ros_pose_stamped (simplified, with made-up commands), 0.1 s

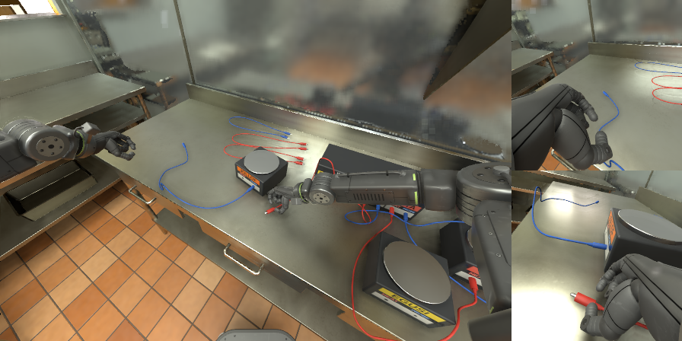R 495 -60 18, -23 39 -89, 87 50 0, 11, tips 15 23 91, 14 56 92, 5 37 62, -8 34 56, -17 32 50. L 561 362 208, 20 -50 -84, -94 -34 -2, 8, tips 15 -25 90, 15 -54 91, 5 -36 62, -8 -34 55, -18 -33 50. Base. Head 0 45. Camera 135 1 561, 71 0 -71, 0 -100 0
right_pose: {position: {x: 0.4949, y: -0.0600, z: 0.0176}, orientation: {x: -0.488, y: -0.842, z: -0.116, w: 0.201}}
right_gripper: {position: 0.0105}
right_thumb: {thumb_x: 0.0147, thumb_y: 0.0231, thumb_z: 0.0906}
right_index: {index_x: 0.0144, index_y: 0.0555, index_z: 0.0917}
right_middle: {middle_x: 0.0053, middle_y: 0.0369, middle_z: 0.0622}
right_ring: {ring_x: -0.0079, ring_y: 0.0337, ring_z: 0.0558}
right_little: {little_x: -0.0174, little_y: 0.0323, little_z: 0.0502}
left_pose: {position: {x: 0.5614, y: 0.3617, z: 0.2085}, orientation: {x: 0.783, y: -0.554, z: 0.237, w: 0.155}}
left_gripper: {position: 0.0083}
left_thumb: {thumb_x: 0.0148, thumb_y: -0.0245, thumb_z: 0.0904}
left_index: {index_x: 0.0149, index_y: -0.0544, index_z: 0.0913}
left_middle: {middle_x: 0.0055, middle_y: -0.0364, middle_z: 0.0623}
left_ring: {ring_x: -0.0080, ring_y: -0.0336, ring_z: 0.0554}
left_little: {little_x: -0.0176, little_y: -0.0330, little_z: 0.0502}
base: {forward: 0.0000, left: 0.0000, turn_left: 0.000}
head: {pan: -0.001, tilt: 0.784}

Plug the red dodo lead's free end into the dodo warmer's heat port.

right_pose: {position: {x: 0.4929, y: -0.0561, z: -0.0008}, orientation: {x: -0.488, y: -0.841, z: -0.116, w: 0.201}}
right_gripper: {position: 0.0107}
right_thumb: {thumb_x: 0.0144, thumb_y: 0.0224, thumb_z: 0.0909}
right_index: {index_x: 0.0143, index_y: 0.0553, index_z: 0.0917}
right_middle: {middle_x: 0.0053, middle_y: 0.0367, middle_z: 0.0616}
right_ring: {ring_x: -0.0079, ring_y: 0.0338, ring_z: 0.0558}
right_little: {little_x: -0.0172, little_y: 0.0323, little_z: 0.0503}
left_pose: {position: {x: 0.5617, y: 0.3618, z: 0.2083}, orientation: {x: 0.783, y: -0.554, z: 0.236, w: 0.155}}
left_gripper: {position: 0.0084}
left_thumb: {thumb_x: 0.0149, thumb_y: -0.0241, thumb_z: 0.0908}
left_index: {index_x: 0.0147, index_y: -0.0546, index_z: 0.0913}
left_middle: {middle_x: 0.0047, middle_y: -0.0365, middle_z: 0.0625}
left_little: {little_x: -0.0174, little_y: -0.0330, little_z: 0.0503}
base: {forward: 0.0000, left: -0.0002, turn_left: 0.000}
head: {pan: -0.003, tilt: 0.785}
